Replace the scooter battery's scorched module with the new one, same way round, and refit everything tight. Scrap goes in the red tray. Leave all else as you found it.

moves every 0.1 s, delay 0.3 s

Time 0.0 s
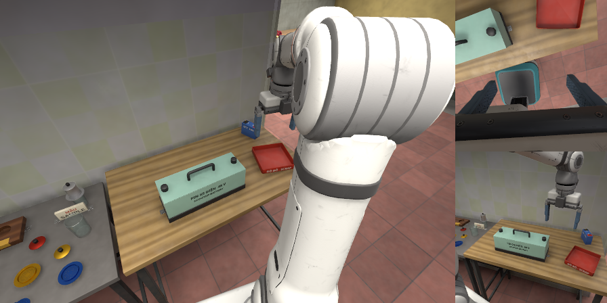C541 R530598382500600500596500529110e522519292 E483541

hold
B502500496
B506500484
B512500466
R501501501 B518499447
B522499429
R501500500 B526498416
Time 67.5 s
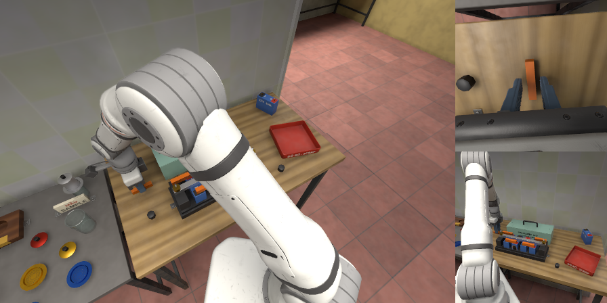C552 R422658333500600499449501586027e481538295 E508553

R537461495
R543467494
R548473492
R550477492
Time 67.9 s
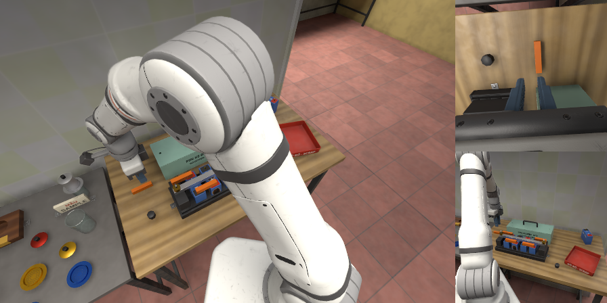C552 R430642332500600500449500586019e490530290 E508553

R551481492
R552483493
R553485493
R551489493
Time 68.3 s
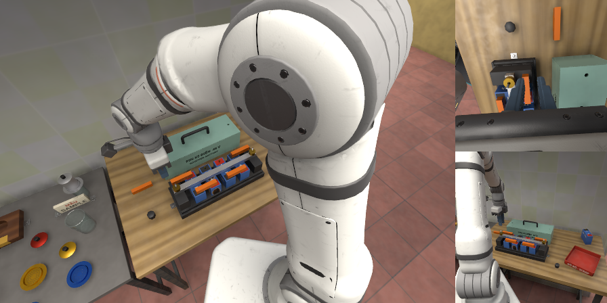C552 R453630328500600500449500586019e512518279 E508553

R541500494
R529511495
R516524498
R506533500
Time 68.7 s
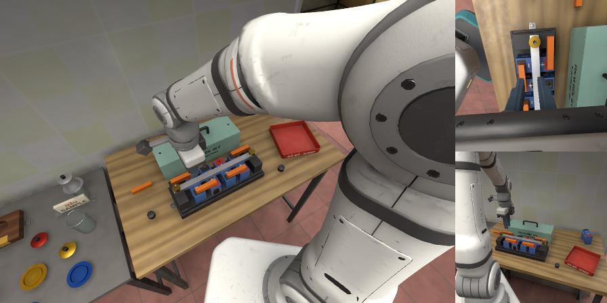C552 R472625326499600500449499586019e524515271 E508553

R500535501
R499531500
R500522499
R500514500
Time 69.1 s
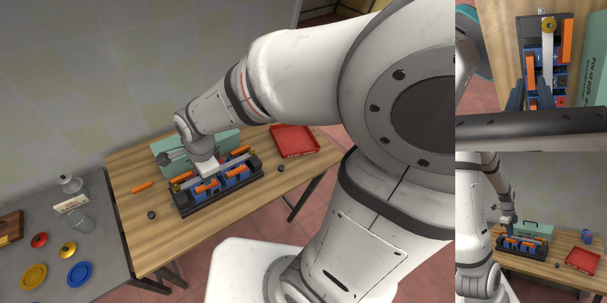C552 R478636325500600500449500586019e524515272 E508553

R500506500
hold
hold
R500500500500500500480
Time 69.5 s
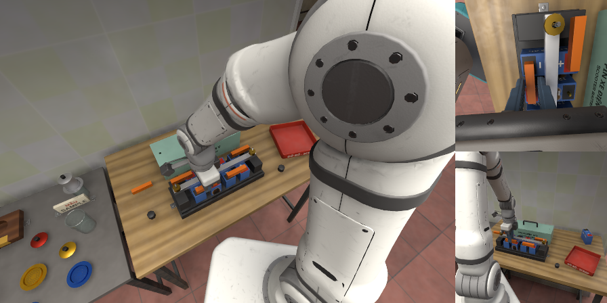C552 R478645324500600500449500586019e519517279 E508553

hold
hold
hold
hold
hold
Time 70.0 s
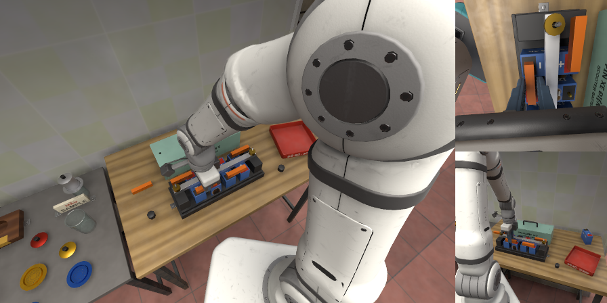C552 R478645324500600500449500586013e519517279 E508553

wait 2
R500495500
R500489500
R500484500
R500481500
R501481500
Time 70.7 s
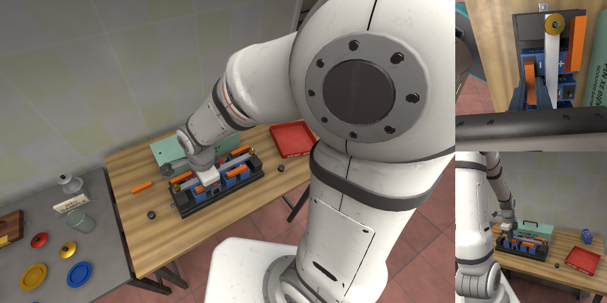C552 R478644324501600500449500586012e519516278 E508553

R499482499
R493483495
R486486489
R474493479
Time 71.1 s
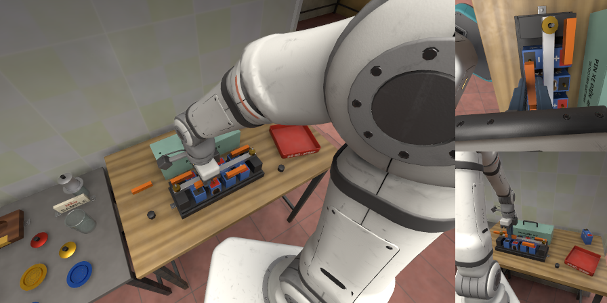C552 R478635324500600500449500586012e524515273 E508553

R464500472
R458506468
R457510467499500501500
R458515467
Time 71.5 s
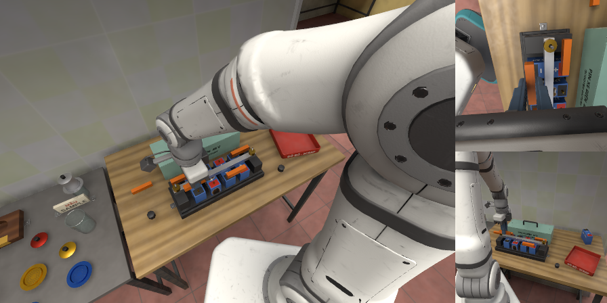C552 R468632316501600501449500586012e523515270 E508553

R461522469
R466532474
R473541479
R482545486
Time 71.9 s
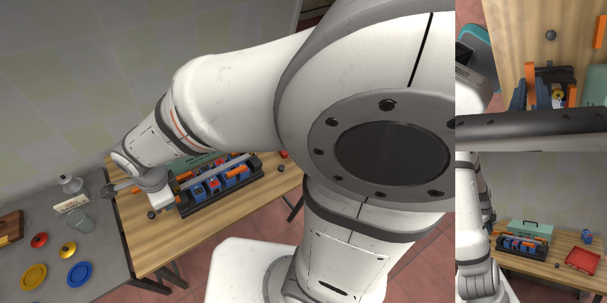C552 R452637304501600500449500586012e515516271 E508553

R490545491
R496535496
R499524499
R500515500
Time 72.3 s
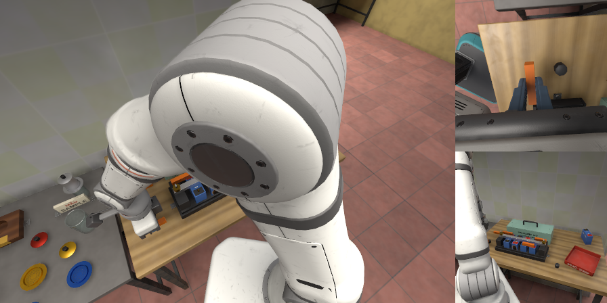C552 R442654296500600500449500586012e498522274 E508553

R500511500
R500506500
hold
hold
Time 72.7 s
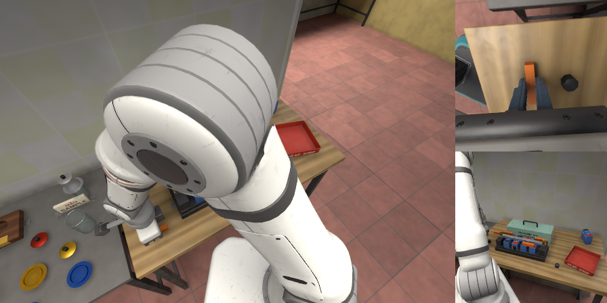C552 R442663296500600500449500586013e489527277 E508553

R500502500
R500501500500500500515
R500500500
hold
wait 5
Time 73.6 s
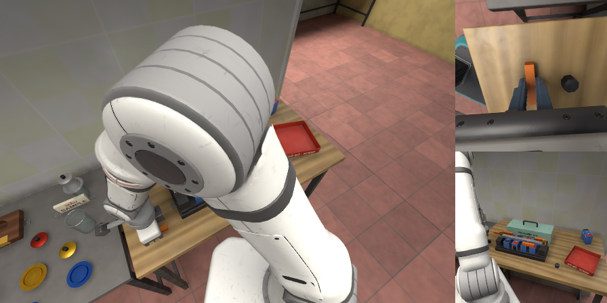C552 R442663296500600500449500586012e489527278 E508553

hold
hold
R500499500
R500494500
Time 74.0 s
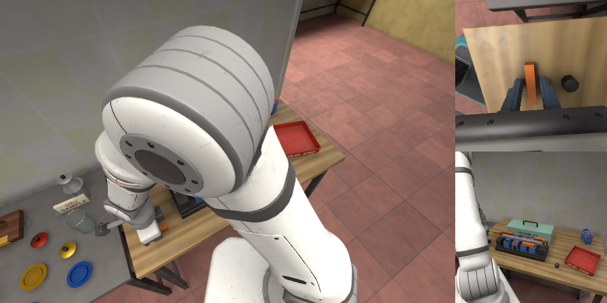C552 R442664296500600500449500586027e489527278 E508553

R500487500
R500483501500501500500
R501482501500503500504
R502483503500510500500
R504484505500517500500
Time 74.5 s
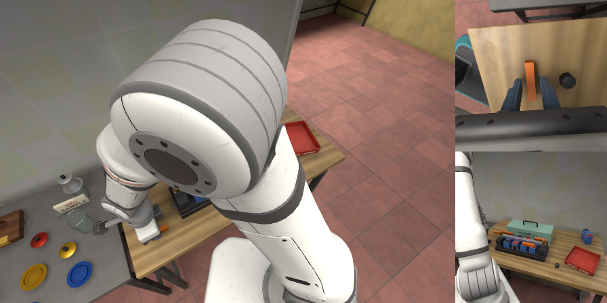C552 R442659296500600500450500586027e492525276 E508553

R504485507500527500500
R504486508500535500500
R505487508499543500500
R506487509499548500500
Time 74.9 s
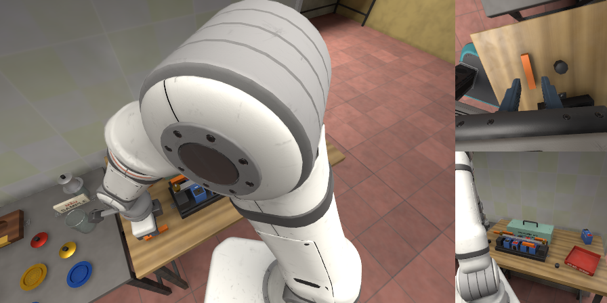C552 R443653297500600500467500594031e496523275 E508553

R506487509500550500500
R505487509500551500500
R505487509500552500500
R506487510500551500500
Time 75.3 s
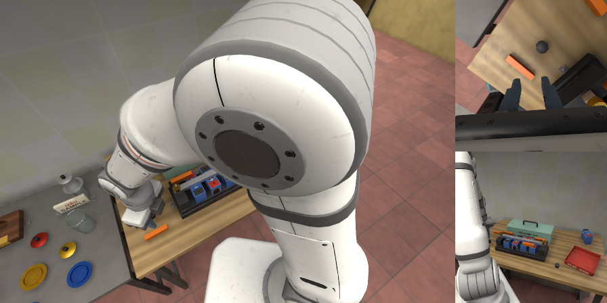C552 R445647301500600499531501595031e501521275 E508553

R506488510500551500500
R506488510500551500500
R506488509500551500500
R506488509500551500500
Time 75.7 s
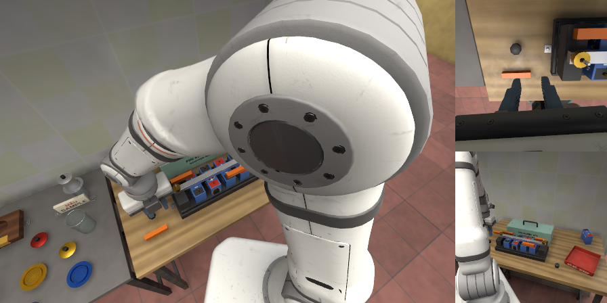C552 R447641305500600500588500547031e506519274 E508553

R506487510500551500500
R506487510500551500500
R506488510500552500500
R505488510500552501500
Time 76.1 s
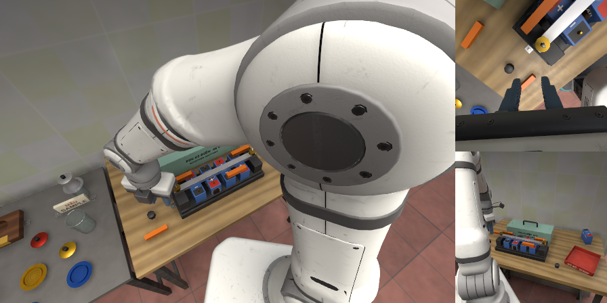C552 R450636309500600500596500473031e510518274 E508553

R505488509500551501500
R506488509500550500500
R506488510500548500500
R507488510500545500500
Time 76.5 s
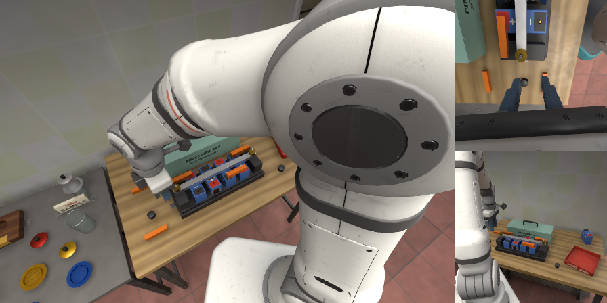C552 R452631314499600500550500413031e514517273 E508553

R507488511500538500500
R506491511500529500500
R505498510500519500500
R505506507500510500500
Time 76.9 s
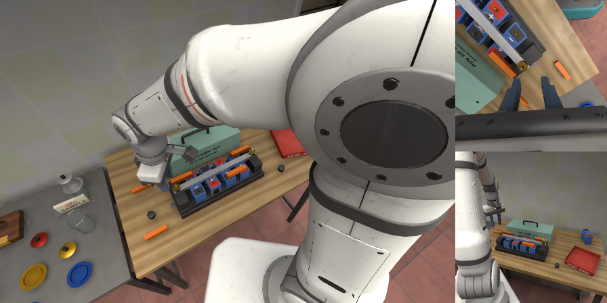C552 R455626318500600500483500401031e517516273 E508553

R503519504500504499500
R501528501
R499531500
R500529500
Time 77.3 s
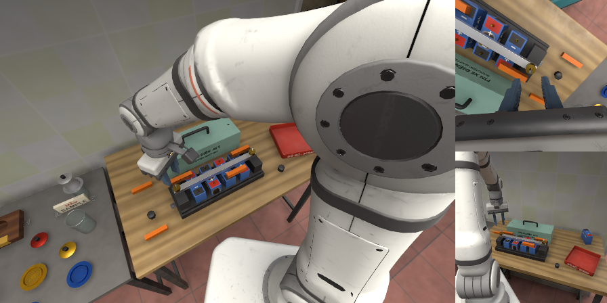C552 R457626321500600500459500409031e518516273 E508553

R500522500
R500513500500500501468
R500506500
R500502500
